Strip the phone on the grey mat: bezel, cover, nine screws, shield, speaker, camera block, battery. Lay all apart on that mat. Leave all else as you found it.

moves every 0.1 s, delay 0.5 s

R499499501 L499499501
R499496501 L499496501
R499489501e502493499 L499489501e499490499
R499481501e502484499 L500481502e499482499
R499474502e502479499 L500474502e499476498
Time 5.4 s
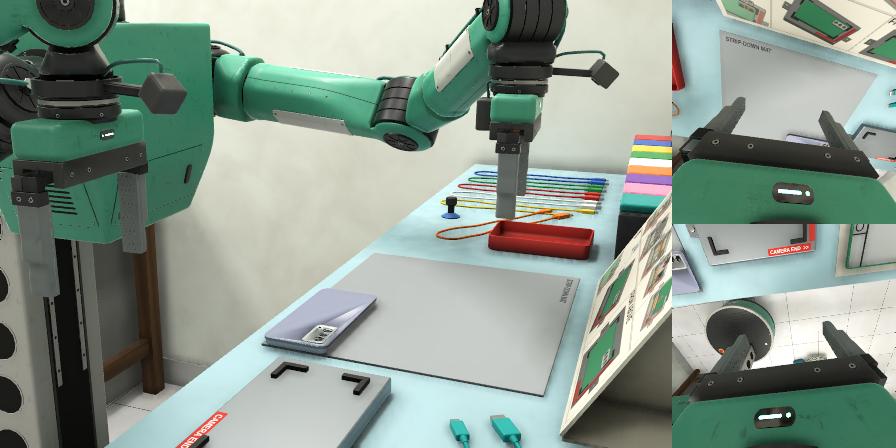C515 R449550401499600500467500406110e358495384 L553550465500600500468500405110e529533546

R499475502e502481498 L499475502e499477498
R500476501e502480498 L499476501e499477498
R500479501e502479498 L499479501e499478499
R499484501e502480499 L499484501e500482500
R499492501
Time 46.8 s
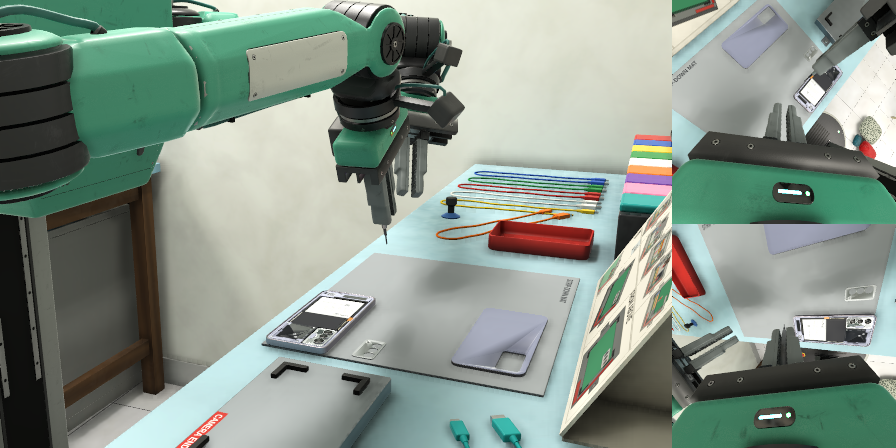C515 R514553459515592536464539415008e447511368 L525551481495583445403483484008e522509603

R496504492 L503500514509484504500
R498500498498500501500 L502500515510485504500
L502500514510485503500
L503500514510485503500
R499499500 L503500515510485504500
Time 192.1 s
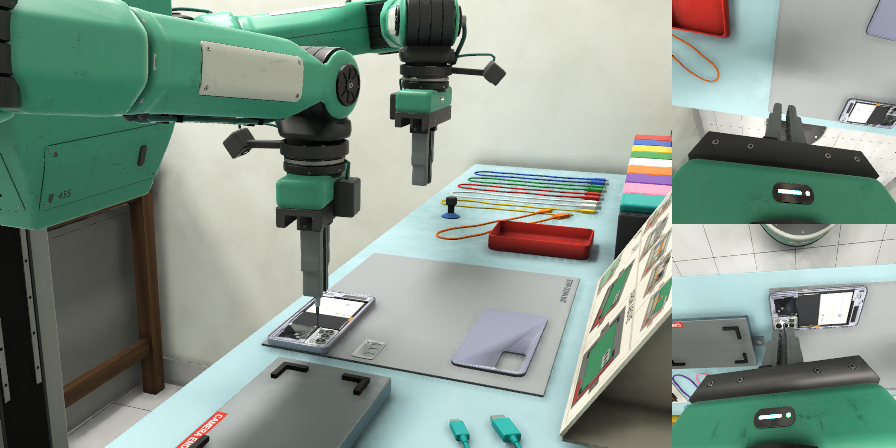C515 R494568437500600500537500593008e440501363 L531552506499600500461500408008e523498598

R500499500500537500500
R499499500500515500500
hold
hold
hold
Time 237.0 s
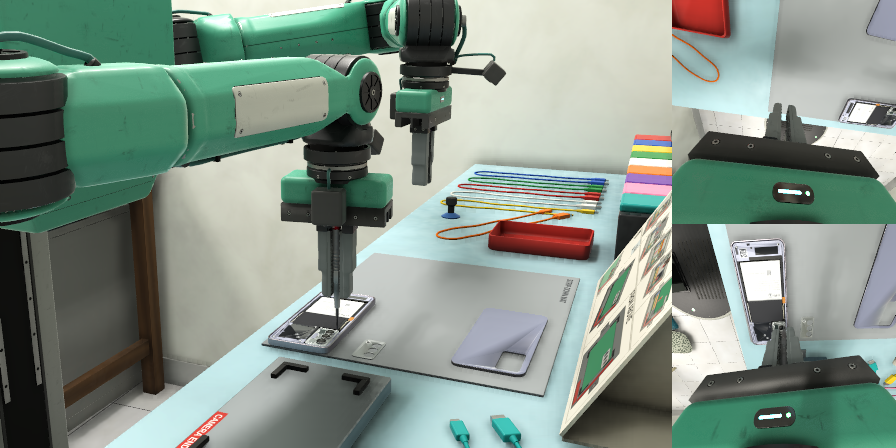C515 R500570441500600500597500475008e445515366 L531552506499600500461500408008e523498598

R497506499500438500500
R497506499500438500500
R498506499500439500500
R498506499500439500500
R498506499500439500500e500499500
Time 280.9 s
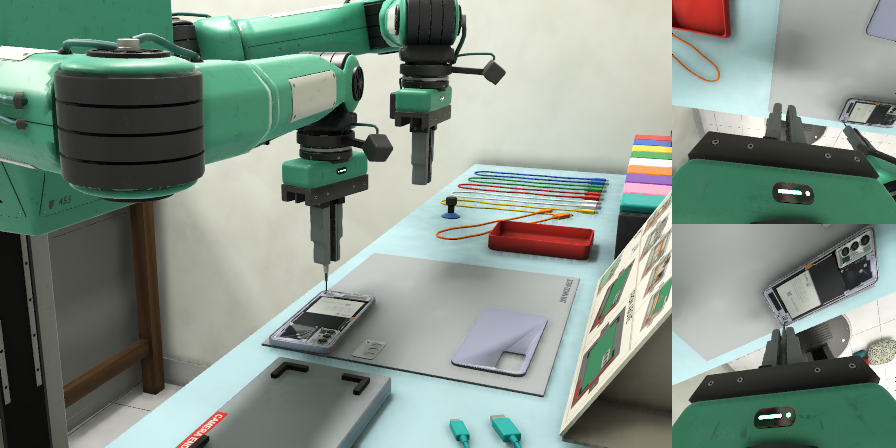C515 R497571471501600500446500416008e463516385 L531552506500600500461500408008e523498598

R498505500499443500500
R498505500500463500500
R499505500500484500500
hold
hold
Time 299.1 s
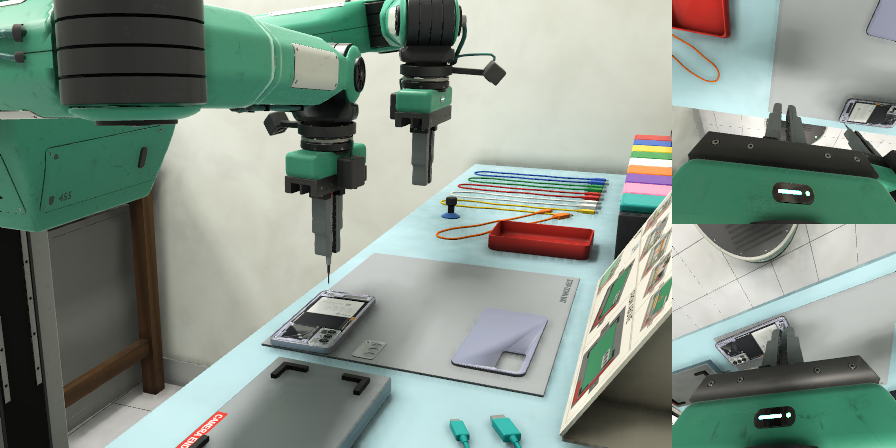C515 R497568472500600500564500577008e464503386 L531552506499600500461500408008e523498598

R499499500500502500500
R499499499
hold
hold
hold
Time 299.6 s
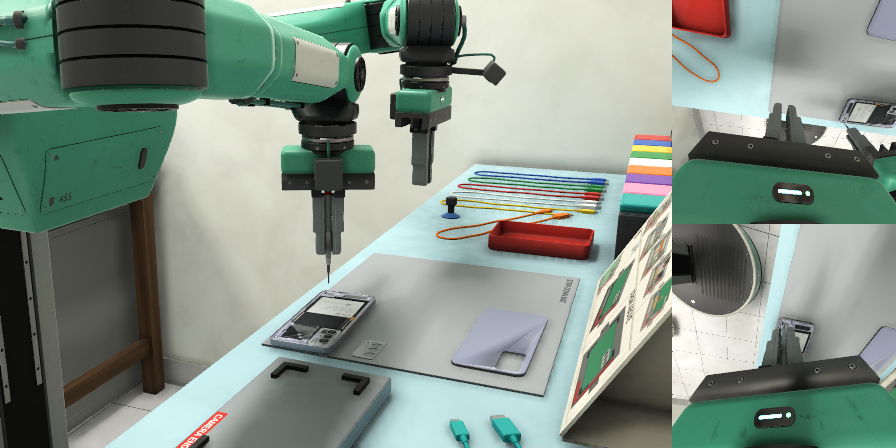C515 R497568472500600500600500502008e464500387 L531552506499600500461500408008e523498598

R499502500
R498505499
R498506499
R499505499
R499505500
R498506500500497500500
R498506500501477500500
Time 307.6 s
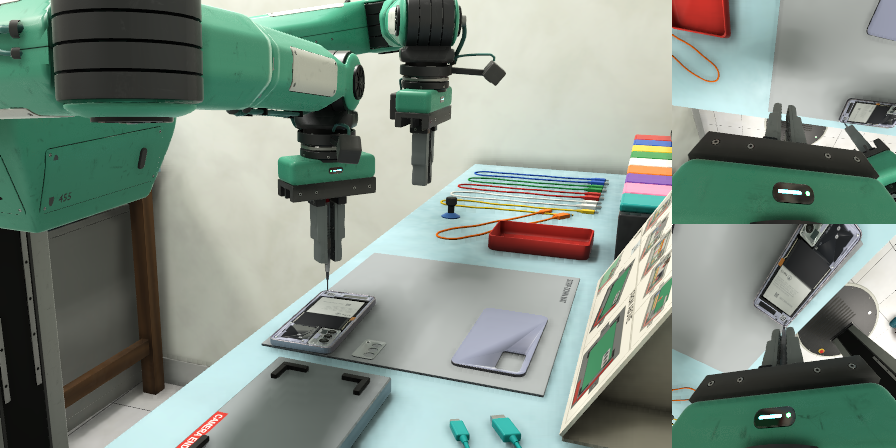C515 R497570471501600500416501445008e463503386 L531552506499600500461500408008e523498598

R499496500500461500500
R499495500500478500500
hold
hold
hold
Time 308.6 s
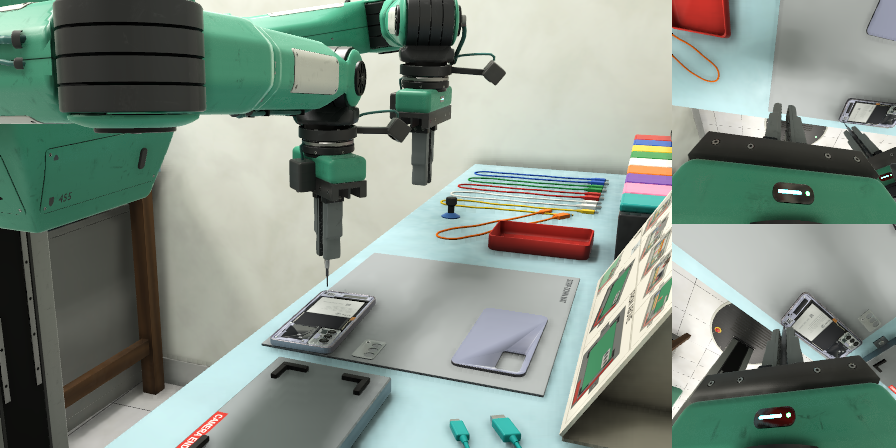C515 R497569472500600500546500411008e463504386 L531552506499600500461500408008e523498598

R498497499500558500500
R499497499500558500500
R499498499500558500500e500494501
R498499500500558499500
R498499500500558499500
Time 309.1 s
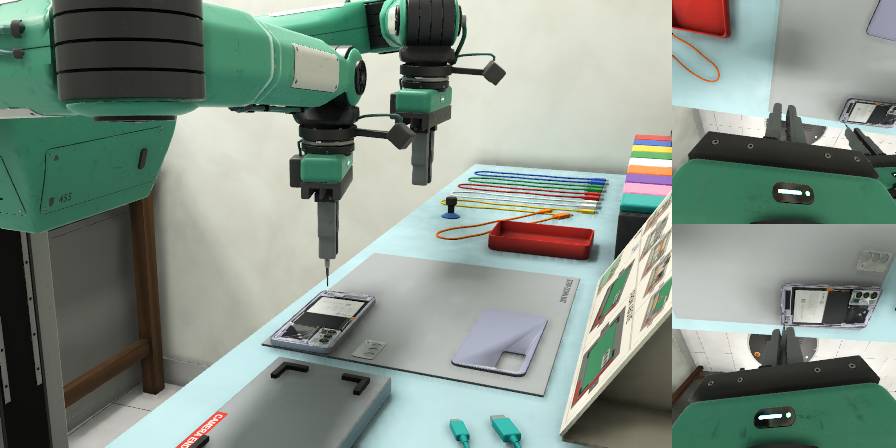C515 R497569471500600500476500403008e463502386 L531552506499600500461500408008e523498598

R498499500501558500500
R498499500501558500500
R498499500500558500500e500494501
R498499500500554500500
R499498500500535500500
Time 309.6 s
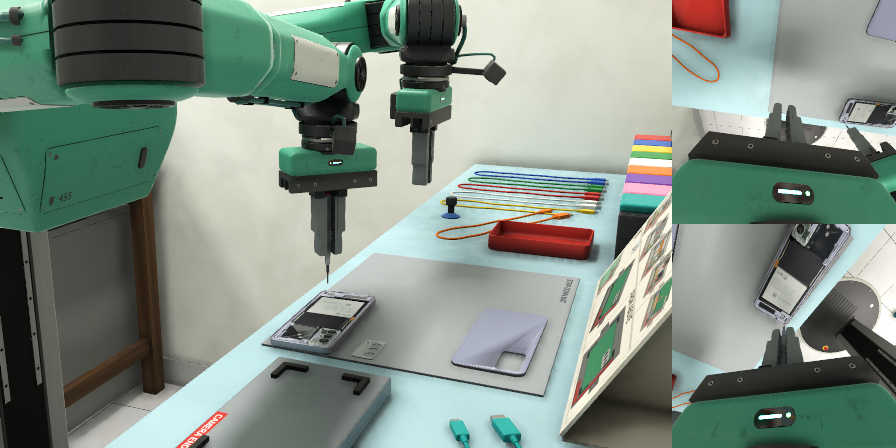C515 R497568471500600500407499462008e463499386 L531552506499600500461500408008e523498598

hold
hold
hold
hold
hold
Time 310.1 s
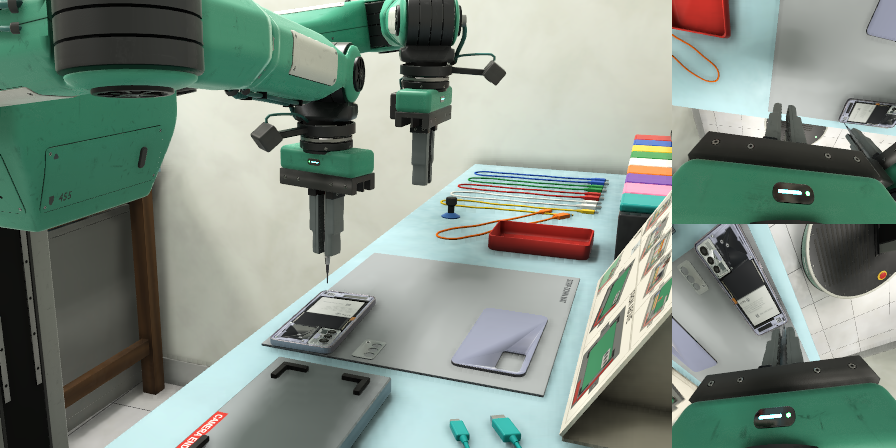C515 R497568471500600500426500567008e463497387 L531552506499600500461500408008e523498598

hold
R497484491501489495500
R495470481502477490500
R494469469502470486500
R494478460502468486500
R495486453502467486500
R495490449502467486500e436511450 L498500498
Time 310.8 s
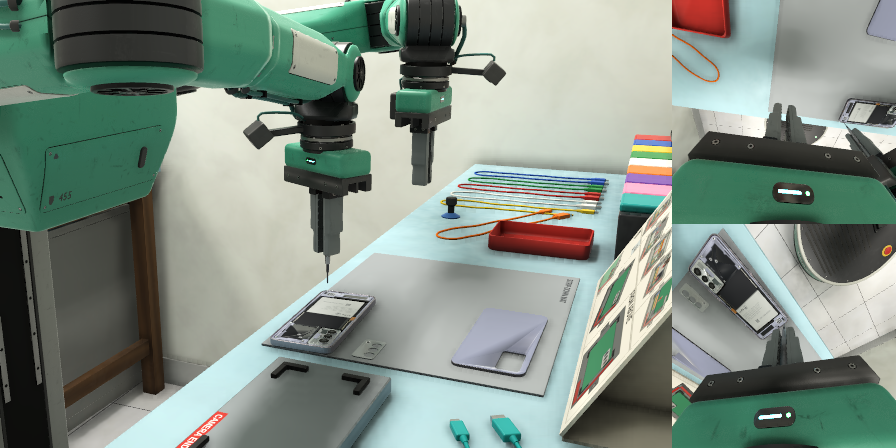C515 R497568471500600500433500575008e463497387 L531552506499600500461500408008e523498598

R494492448502466486500e431515455 L493504488
R493491449502466486500e428517461 L487509477
R493492448502466486500e429520469 L484512471
R493491449502466485500e429520475 L484512471
R493491450502466485500e437519484 L484512472
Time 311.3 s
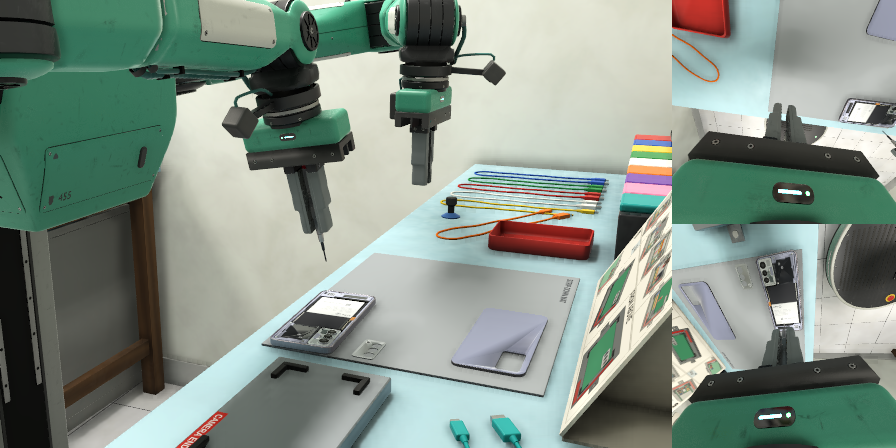C515 R495556452522597510406518529008e444495367 L531552506499600500461500408008e523498598

R492491450502466485500e444517490 L484512472499499500500
R492491450502465486500e454514494 L485512472
R491491450502465485500 L485511471
R491491451501465485500 L484512472
R491492454501468486500 L484512473
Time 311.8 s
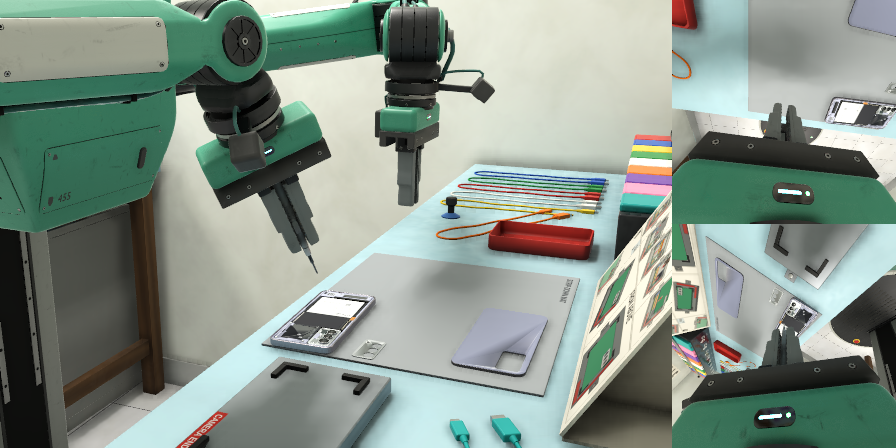C515 R492552426533589532413542474008e407504348 L524558493500600501461500408008e527499587

R494494472501479491500 L487513476
R497497490 L489515480
L492516486
R500499503 L494517491
L495518492e500507487
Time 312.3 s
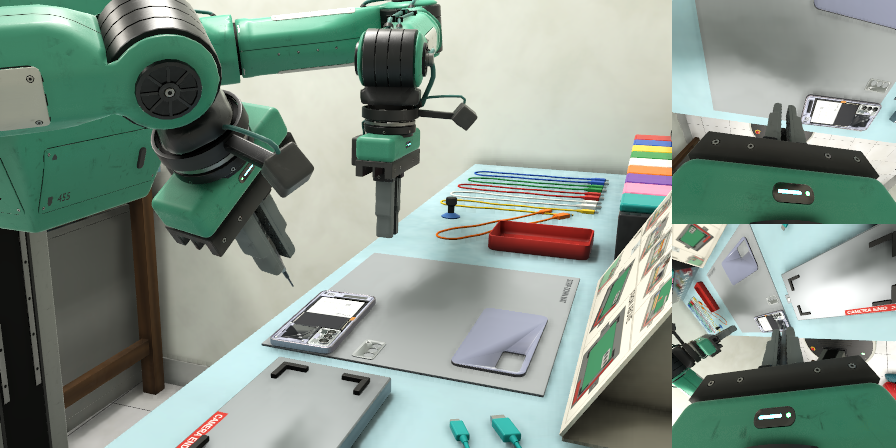C515 R487547399528578555457562435008e383511345 L517564478499600500462500408008e530501571

L495518493
L498510495
L499503499
hold
hold
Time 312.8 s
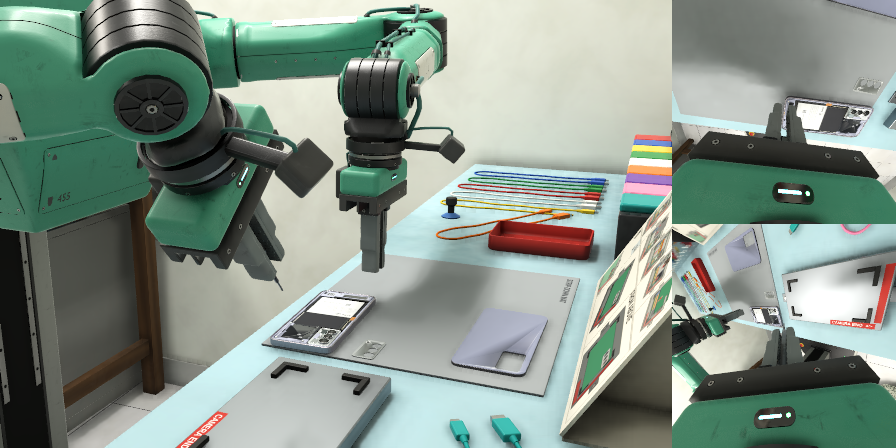C515 R487547394525576559468564430008e382512345 L512573469499600500462500408008e531506559

hold
hold
hold
hold
hold
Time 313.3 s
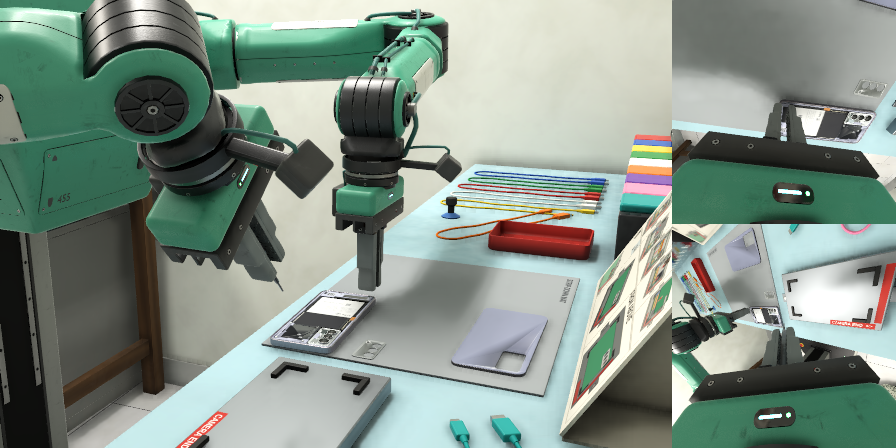C515 R487547394525576559468564430008e382512345 L512577467500600500462500408008e531508556

R500498502 L500499502
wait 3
Re502493500 L499503502500499500500
L500506502500498500500
L500507502500497500500
L500507503500497500500
R500499501 L500505502
L499504501
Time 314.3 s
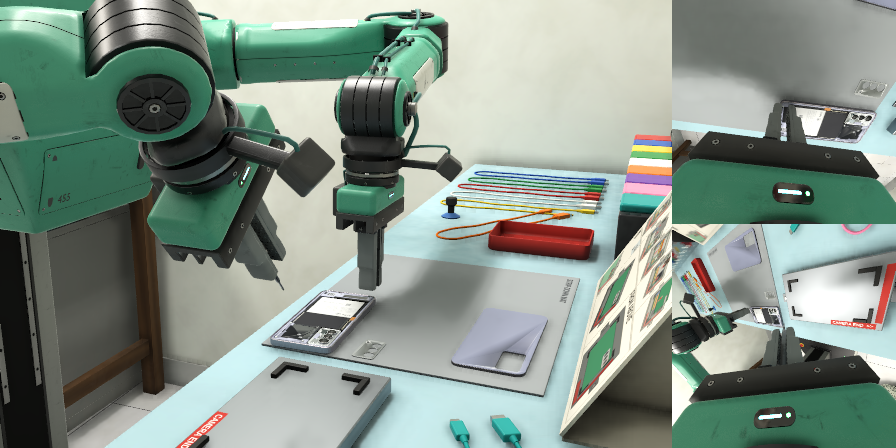C515 R487546394525576559468564430008e382512345 L512577467500600500462500408008e531508557

L499502501
hold
hold
L499500501
L499499501
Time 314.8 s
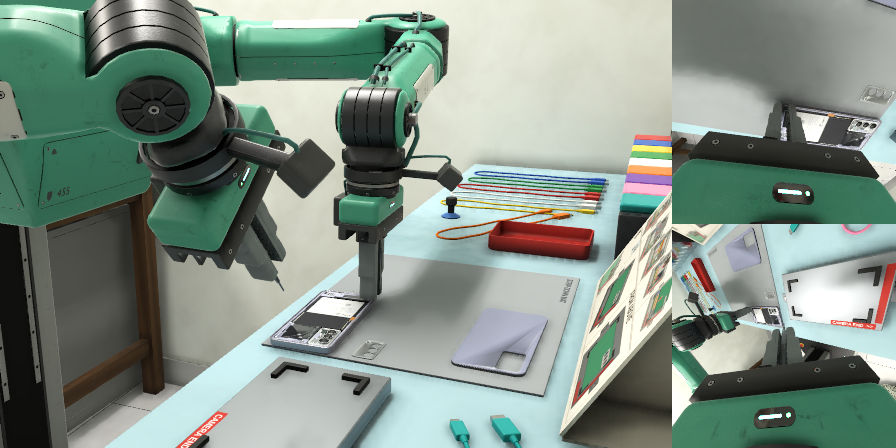C515 R487547394525576559468564430008e382510345 L512580468499600500466500406008e531509557

hold
L499499500
L499500500
hold
L499500501500500500503
L499500501500500500503
L499500501500500500497
hold
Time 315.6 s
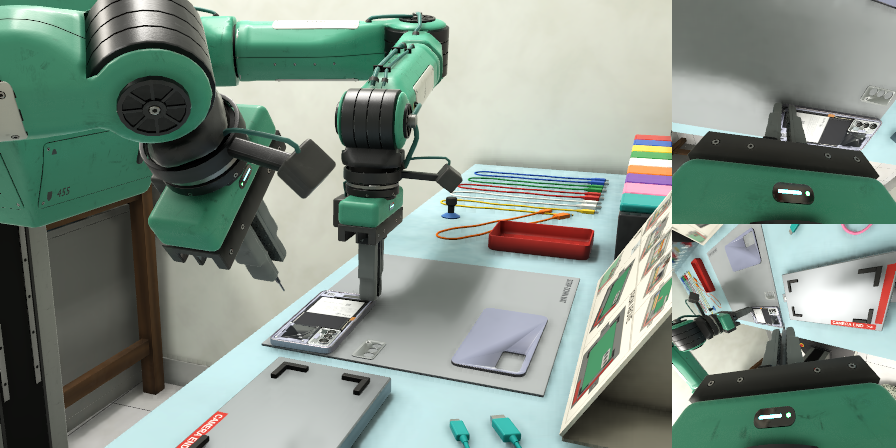C515 R487547394525576559468564430008e382510345 L512580468500600500466500406008e531509557

hold
hold
hold
hold
L500499501
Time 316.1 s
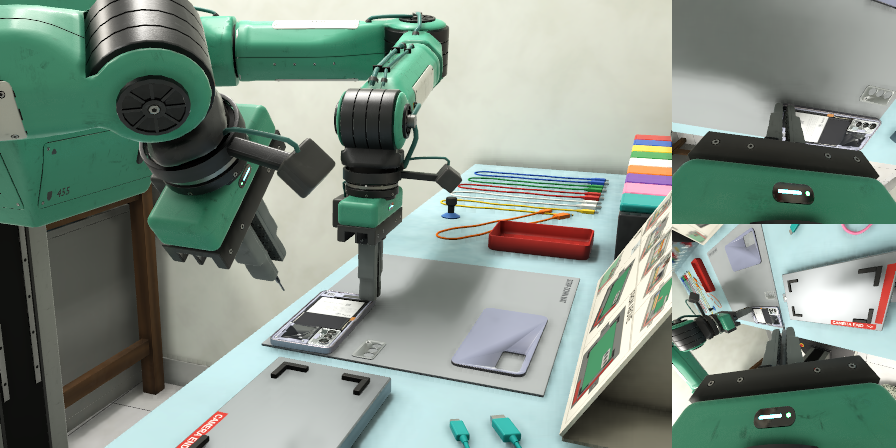C515 R487547394525576559468564430008e382510345 L512580467500600500466500406002e531509556

L500497501
L500495501
L499495501
hold
hold
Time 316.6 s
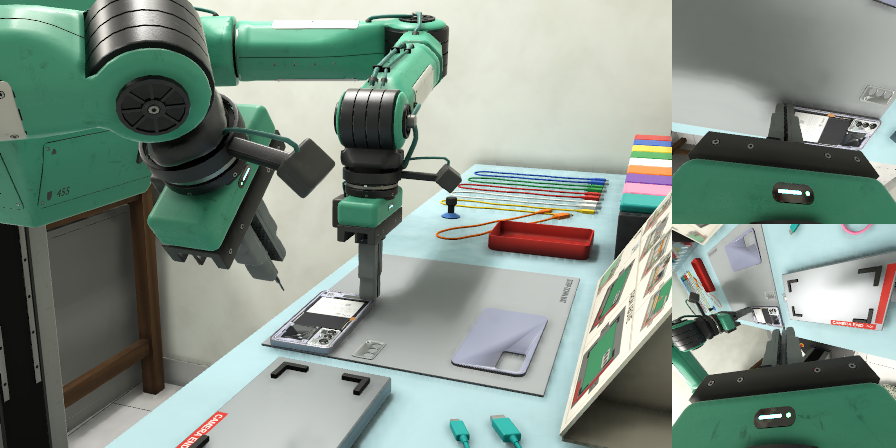C515 R487547394525576559468564430008e382510345 L512580467500600500466500406002e531509556

L500499501
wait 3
Re502494500 L508494498e500495498
L518490493e500492497
L529494488
L534504486
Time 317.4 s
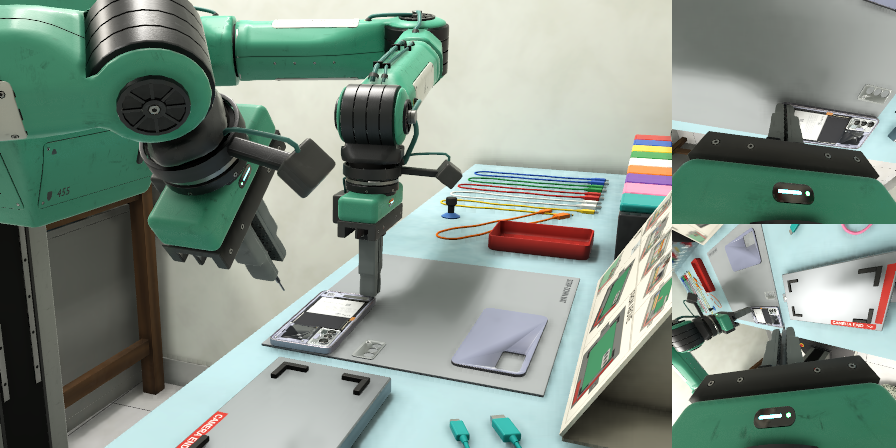C515 R487547394525576559468564430008e382510345 L512579467500600500466500406002e531508556

L528510488
L516513494
L506511499
L502506501
hold
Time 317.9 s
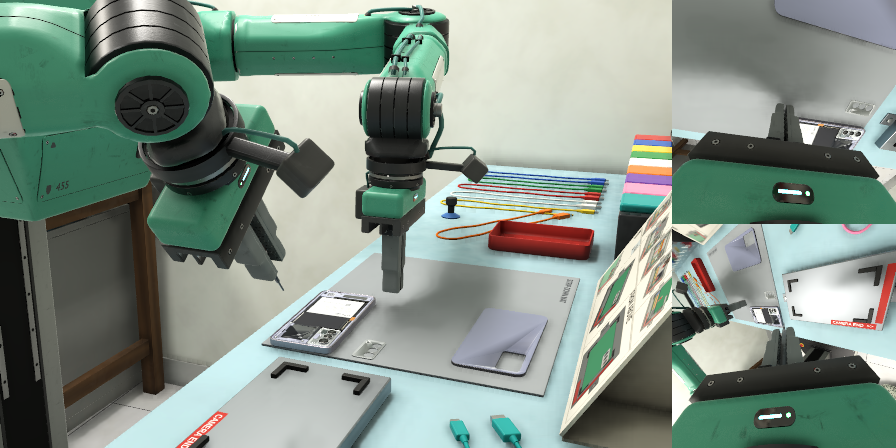C515 R487547395525576559468564430008e382509345 L519577465499600500466500406002e531506555

L499500501
hold
hold
L499500501500500500507
hold
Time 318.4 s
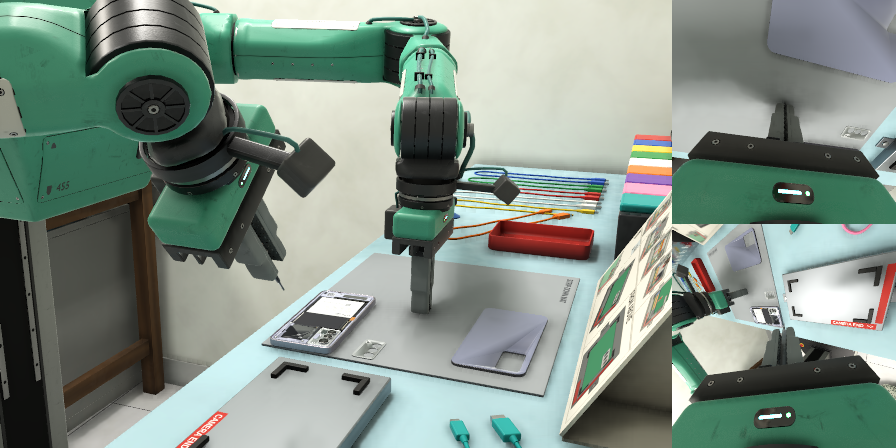C515 R487547395525576559468564430008e382509345 L527582461499600500466500406002e531510552

hold
hold
L499498501
L497491502
L492483504
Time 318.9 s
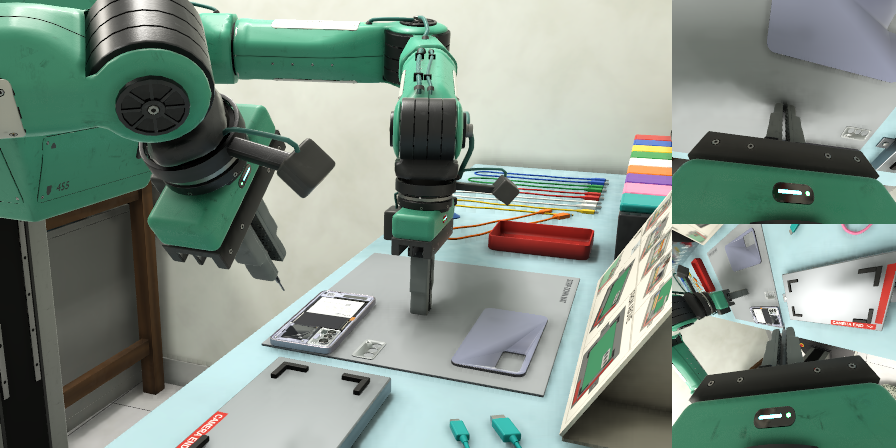C515 R487547395525576559468564430008e382509345 L527582461500600500466500406009e531510552

L477482511e501489509
Re502497499 L459486518e501490511
L449492522e501494511
Re504506500 L448498522500500500500e501498509
L458502518
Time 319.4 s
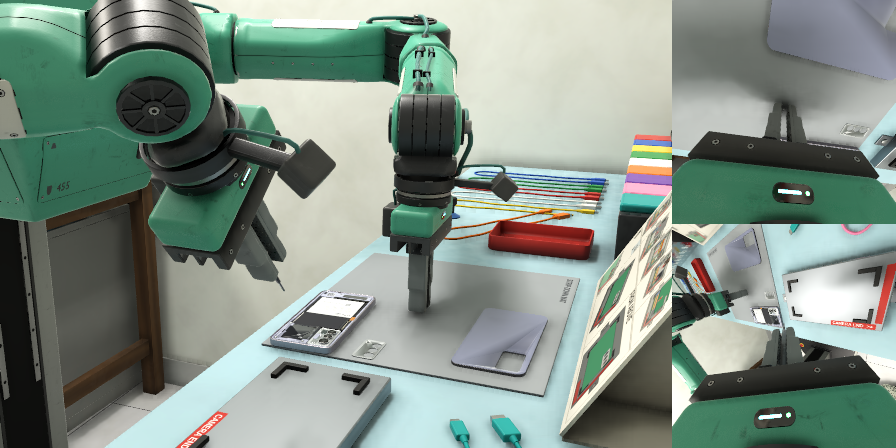C515 R487547394525576559468564430008e382509345 L526580461499600500466500406009e531509552

L469507514
L484504508
L493502504
hold
hold
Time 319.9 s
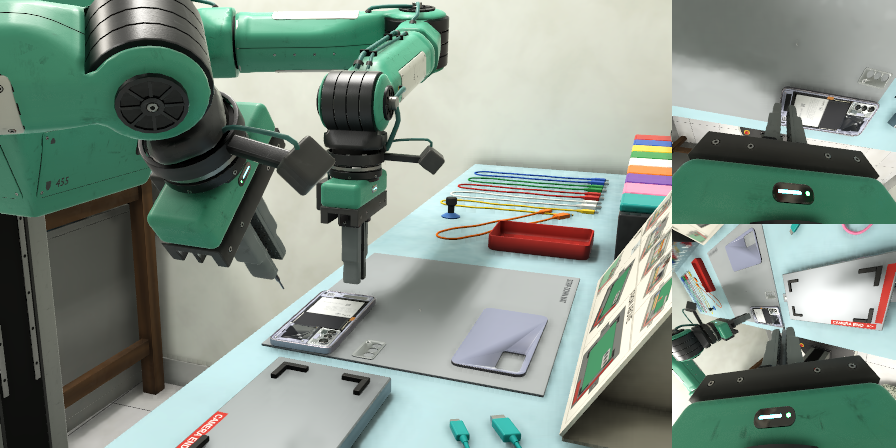C515 R487547395525577559468564430008e382508345 L505576470500600500466500406009e531505557

hold
hold
hold
L500504500
L500508500
L499508500
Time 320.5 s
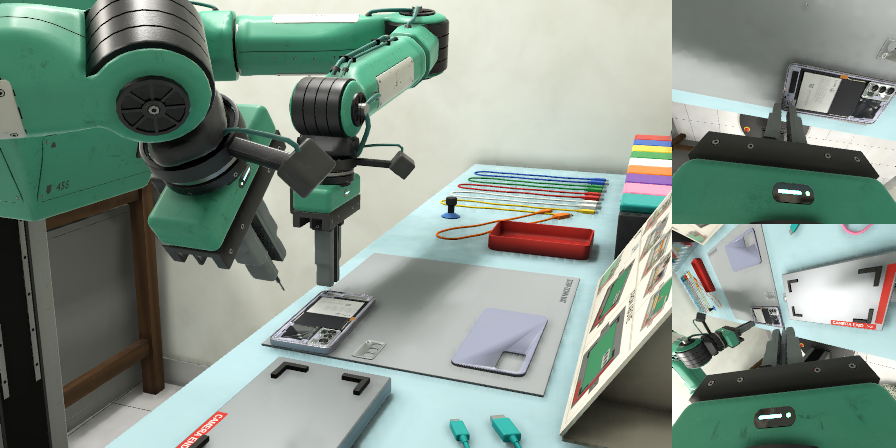C515 R487547394525576559468564430008e382509345 L499577472500600500466500406009e531506557

L499505501
hold
hold
hold
hold
L500500501500500500497
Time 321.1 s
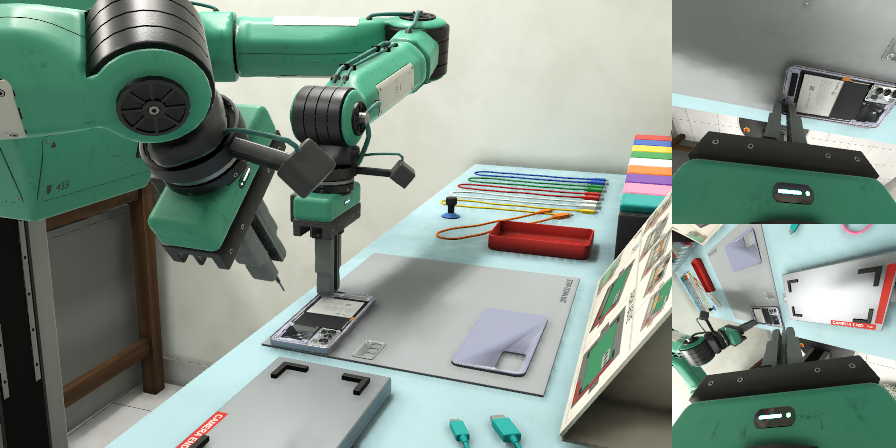C515 R487547394525576559468564430008e382509345 L499580472500600500466500406009e531508557

hold
hold
hold
hold
hold
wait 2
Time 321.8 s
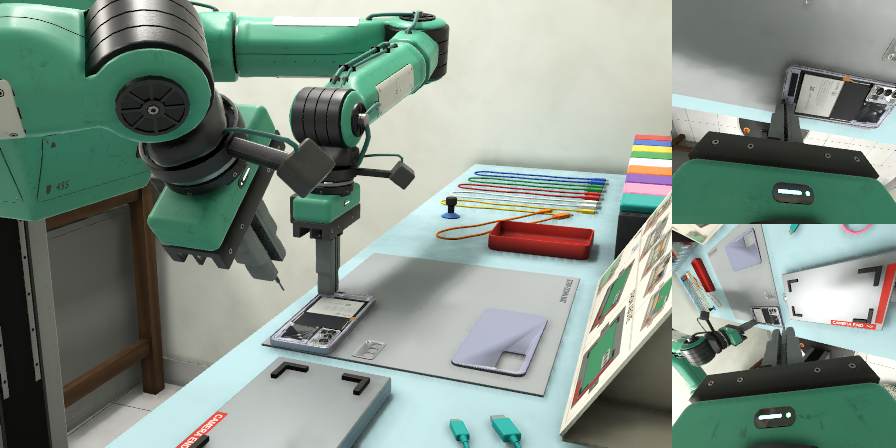C515 R487547394525576559468564430008e382509345 L499580472500600500466500406002e531508557

hold
L499501501
hold
hold
L499499501
L499497501
L500496501
L500495501
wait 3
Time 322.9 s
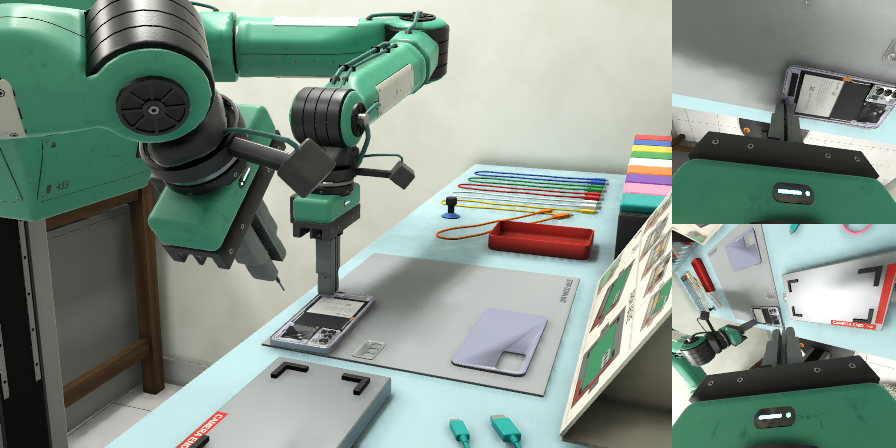C515 R487547394525576559468564430008e382509345 L499580472500600501466500406002e531508556

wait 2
L507494498
L516490495
L528492490
L536499487e500499497
L539504485e500502494
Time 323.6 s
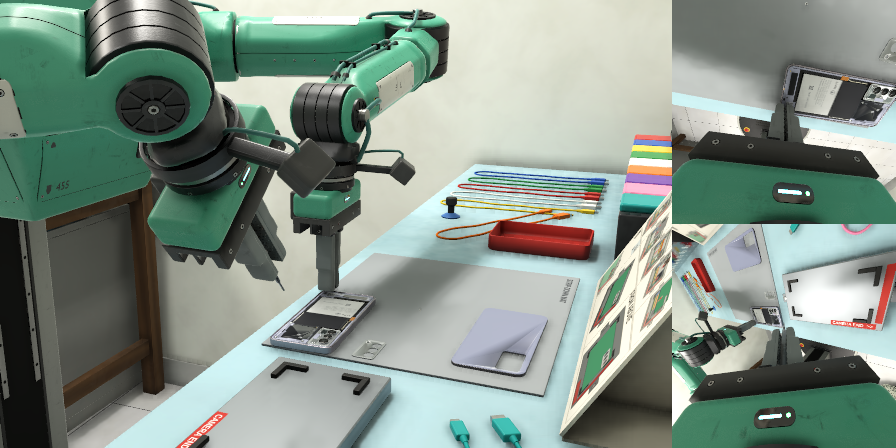C515 R487547394525576559468564430008e382509345 L499579472500600500466500406002e531507557

L537506486e500505492
L526510490e500507493
L514512495e500506495
Re501502500 L505509499e500506497
L501505500e500504500
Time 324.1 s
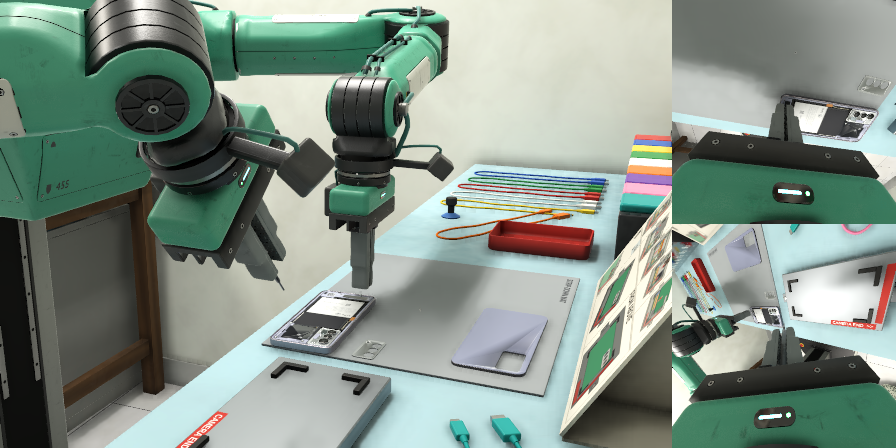C515 R487546394525576559468564430008e382509345 L512577467500600501466500406002e531506556

hold
hold
hold
hold
L500493501500500500507
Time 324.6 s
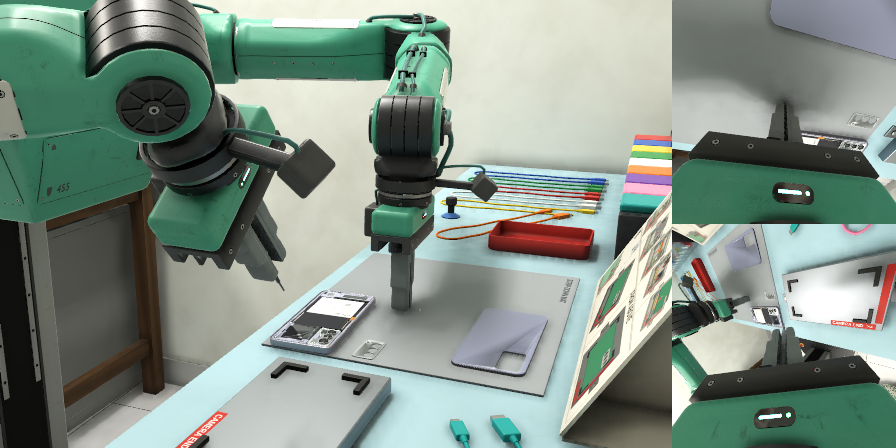C515 R487547394525576559468564430008e382510345 L521582463500600501466500406002e531509554

L500486501
L499481501
L499482502
L500488501
L500495501
L499499501
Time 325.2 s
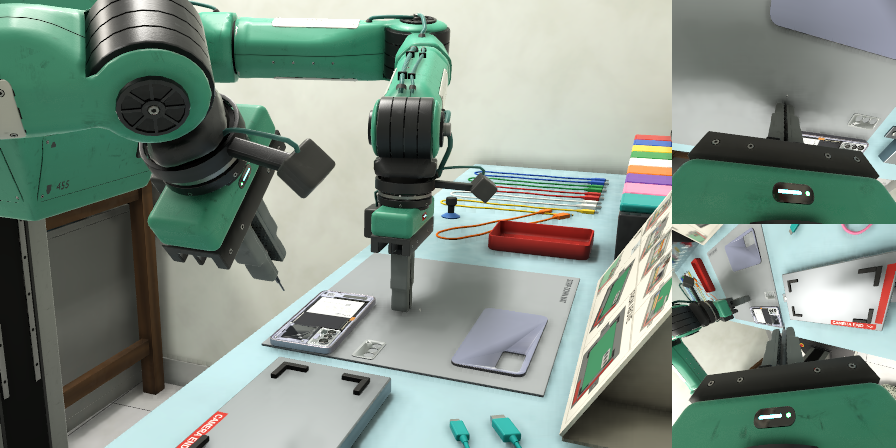C515 R487547394525576559468564430008e382509345 L521582463500600500466500406008e531509554

hold
hold
hold
hold
L484502507
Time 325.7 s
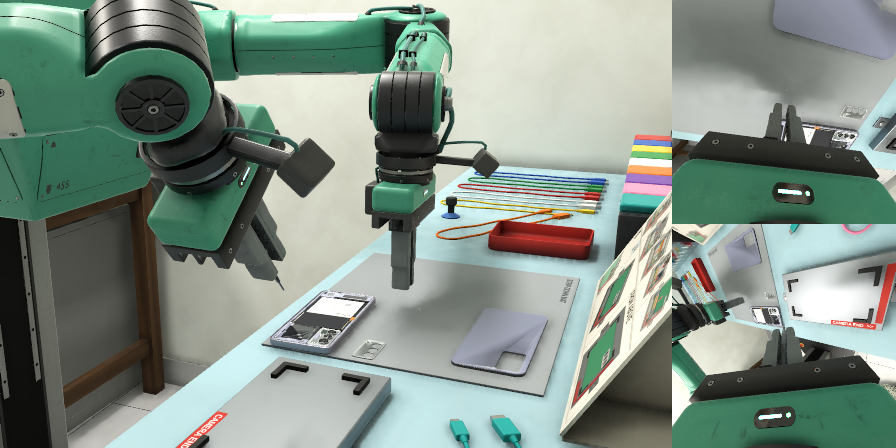C515 R487547394525576559468564430008e382509345 L522575463500600500466500406008e531506554

L470506512
L470509512e500503502
L481510508
L491508504
L497506503
hold
L500501501
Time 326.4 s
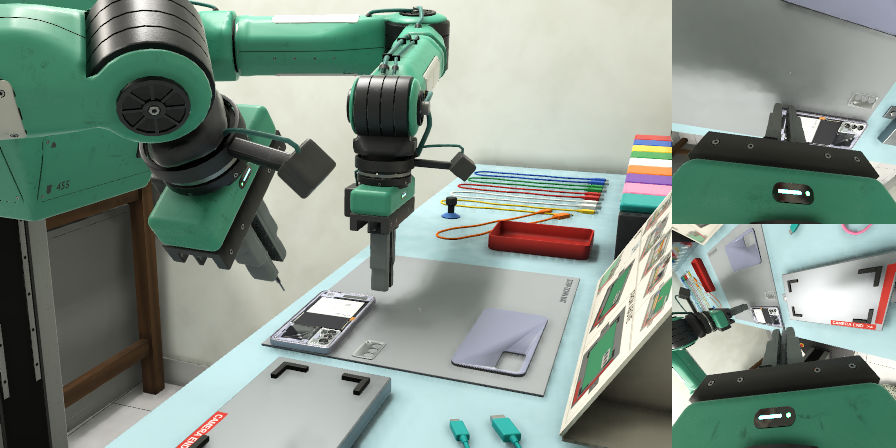C515 R487547395525576559468564430008e382509345 L514577466500600500465500406008e531507555

hold
hold
hold
L499499501
hold
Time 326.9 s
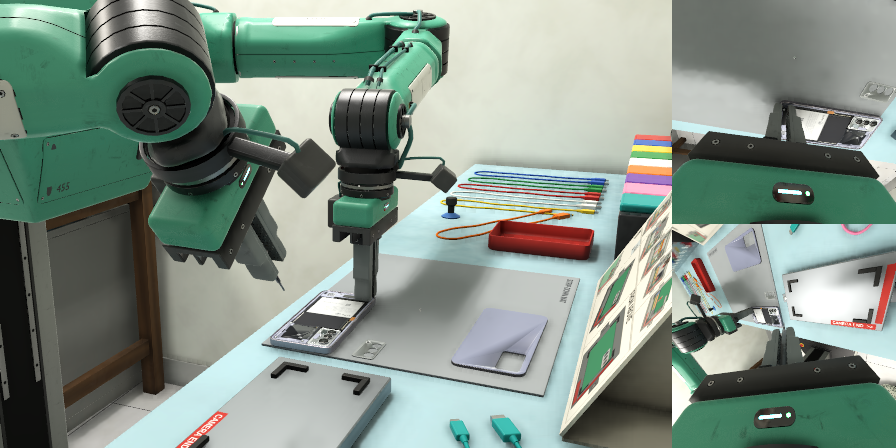C515 R487547395525576559468564430008e382510345 L510580467500600500466500406007e531508556

hold
hold
hold
L500499501
hold
L500498501
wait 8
L500500501500500500492
hold
hold
hold
hold
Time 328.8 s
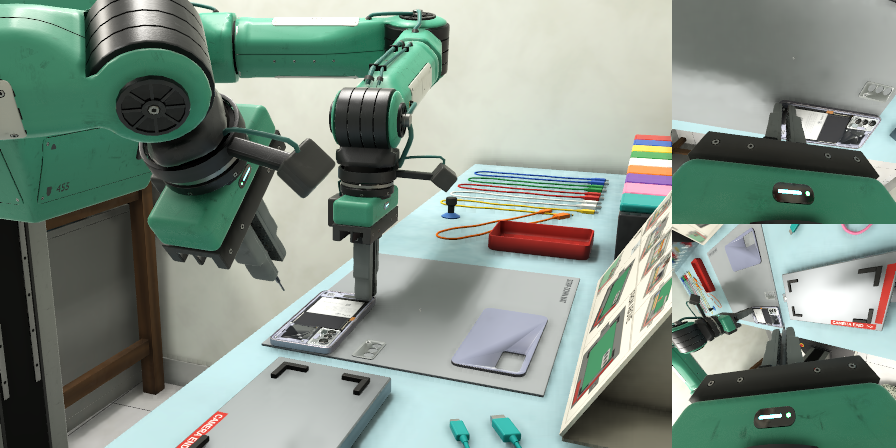C515 R487547394525576559468564430008e382510345 L510580467500600500466500406008e531508555

hold
L499496501
L499493501
L499492501
L500492502
hold
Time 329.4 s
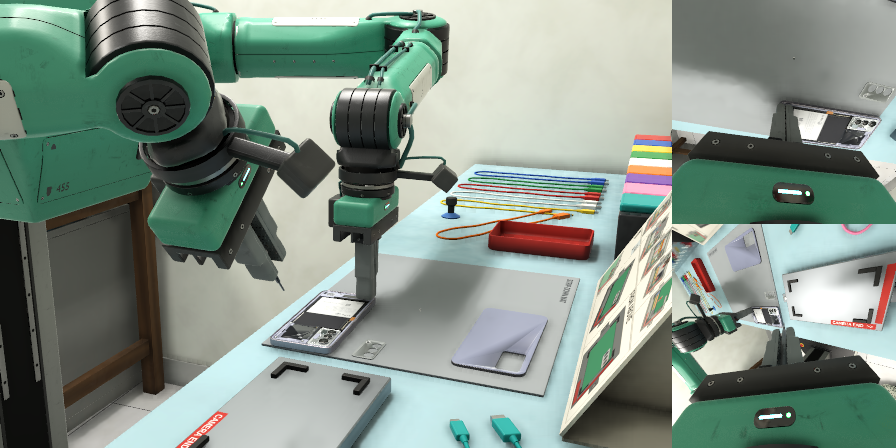C515 R487547394525576559468564430008e382510345 L511580467500600500466500406000e531508555

hold
hold
hold
hold
L507500498
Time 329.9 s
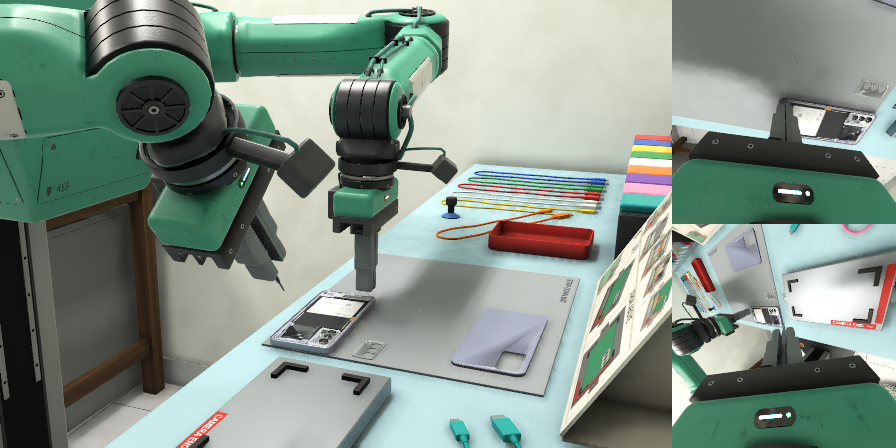C515 R487547394525576559468564430008e382510345 L511577467500600500466500406000e531506556

L515500495
L519500494
L518501494
L516502495
L513504496
L507507498e500502497
L503509500
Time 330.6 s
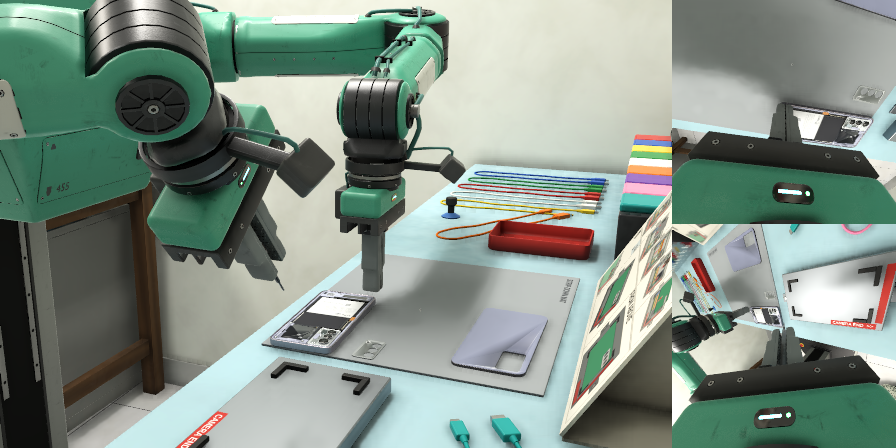C515 R487547395525576559468564430008e382510345 L514577466500600501466500406000e531507555

L500507501
L499505501
L499502501
hold
hold
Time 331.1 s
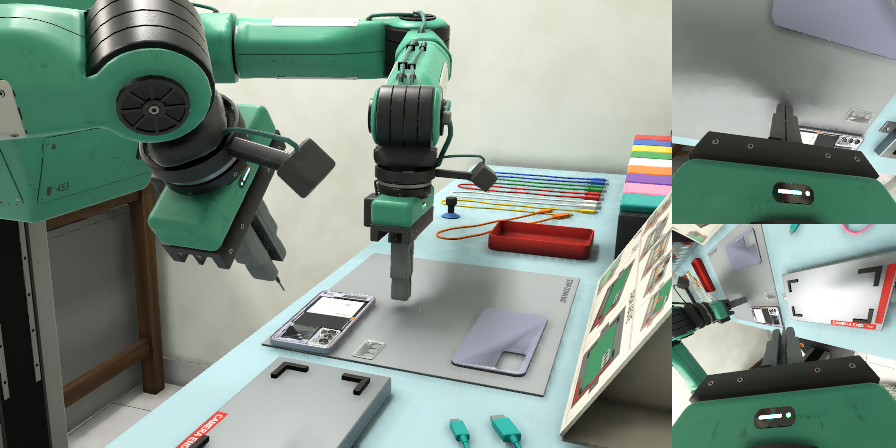C515 R487547394525576559468564430008e382510345 L521579463499600500466500406000e531508554

L500499501499500500514
L500499501499500500509
L500499501500500500500
L499499501
hold
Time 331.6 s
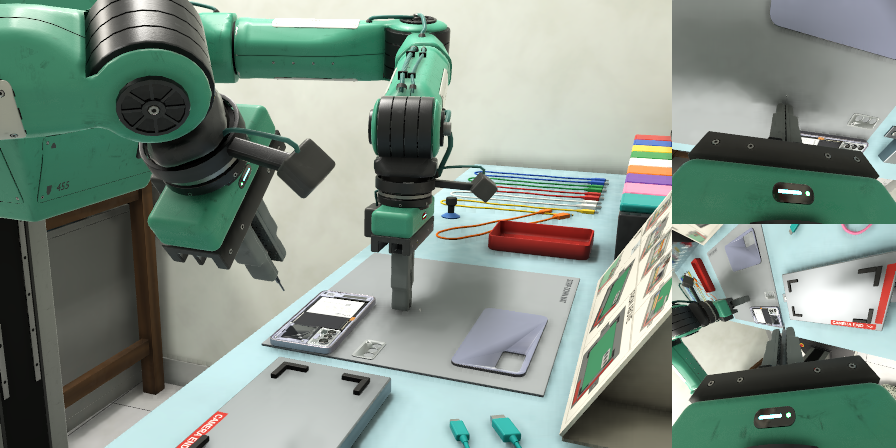C515 R487547394525576559468564430008e382509345 L521582463500600500466500406000e531509553

hold
hold
hold
hold
hold
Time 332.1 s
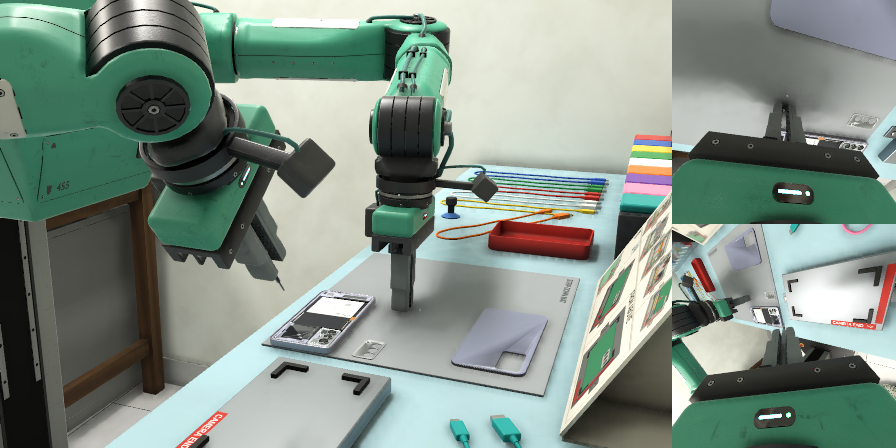C515 R487547394525576559468564430008e382509345 L522582463500600500466500406008e531509554

L499493501
L497487499
L485483491
L472484481
L463489475e496495469
L461496473e494497464
L460500474
L462501475
L470503480
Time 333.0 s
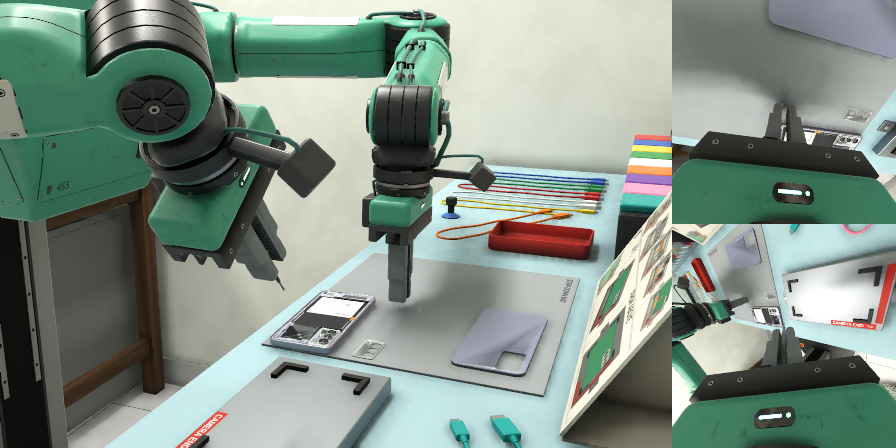C515 R487547395525576559468564430008e382509345 L521579463500600500466500406008e531507552

L480505487
L490504495
hold
hold
hold
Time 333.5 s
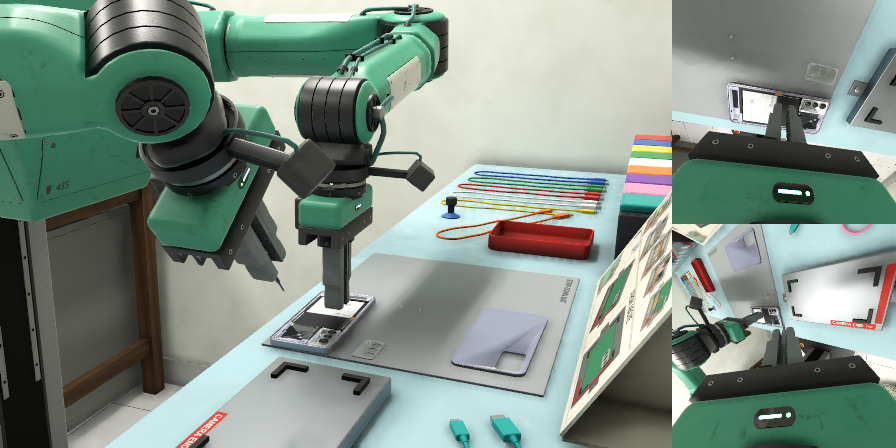C515 R487547394525576559468564430008e382509345 L500576448500600500466500406008e528506534

hold
hold
hold
L500503501
L500507501
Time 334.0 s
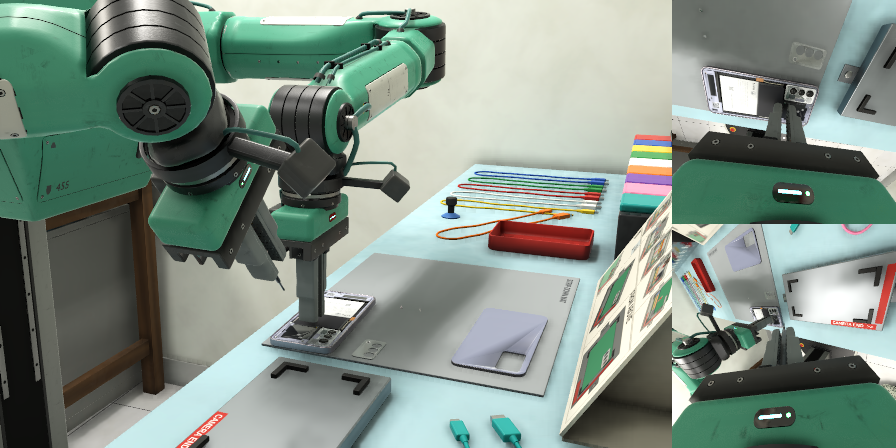C515 R487547395525576559468564430008e382509345 L495577444500600500466500406008e526508529

L500508501
L499505501
hold
L499500501
hold
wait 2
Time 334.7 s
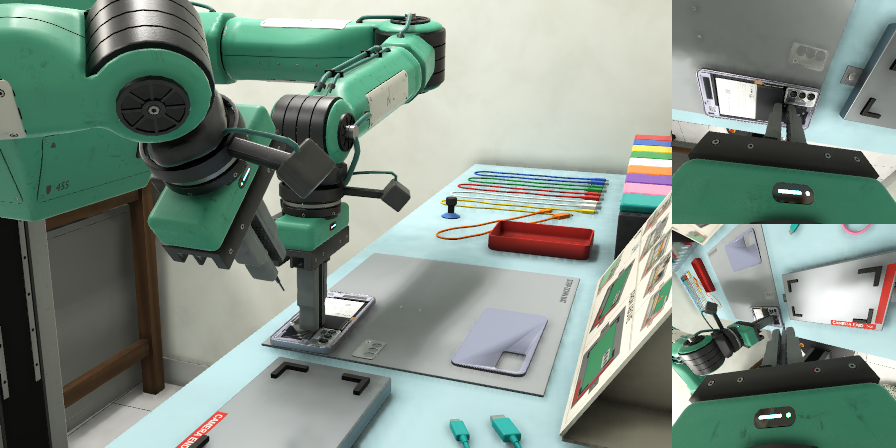C515 R487547394525576559468564430008e382509345 L495580444500600500466500406008e526509529

L500500501500500500503
L500499501500500500503
L500500501500500500496
hold
hold
hold
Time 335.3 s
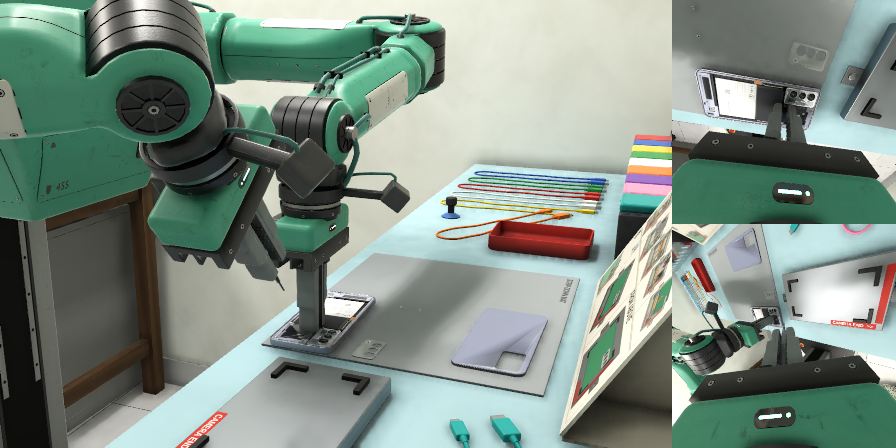C515 R487547395525576559468564430008e382509345 L495580444500600500466500406008e526510529

hold
L499499501
hold
hold
L500499502
hold
hold
L499500501
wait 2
L499500501500500500495
